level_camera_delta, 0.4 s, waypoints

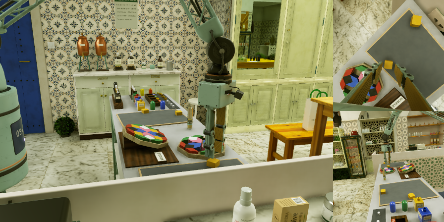R 171 380 867, 0 100 0, -62 0 -78, 49. Camera 1204, 0 27 96, 100 -1 0

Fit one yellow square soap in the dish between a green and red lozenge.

R500527500
